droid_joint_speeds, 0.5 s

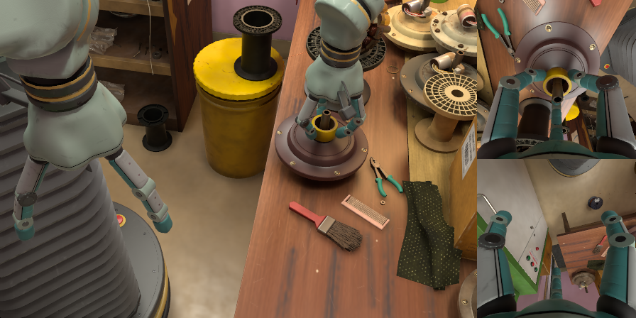R joints 112 0 -92 84 -103 110 138, 444 87 264, 0 0 -100, 0 100 0, 142, tips 0 -82 147, 71 41 147, -71 41 147. L joints 78 84 -84 106 -125 103 -100, 376 503 83, 0 0 -100, 0 -100 0, 40, tips 0 29 146, 23 -13 146, -25 -14 146. Torso joints 310. Camera 802 29 700, -54 37 -75, 56 83 1

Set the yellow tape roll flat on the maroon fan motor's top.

[0.00, 0.00, 0.00, 0.00, 0.00, 0.00, 0.00, 0.00, 0.000, 0.000, 0.000, 0.000, 0.000, 0.000, 0.000, 0.000, 0.000, -0.01, 0.00, 0.00, 0.00, 0.00, -0.01, 0.01, 0.69, 0.000, 0.026, 0.007, 0.029, -0.016, 0.011, -0.031, -0.017, 0.011, 0.000]
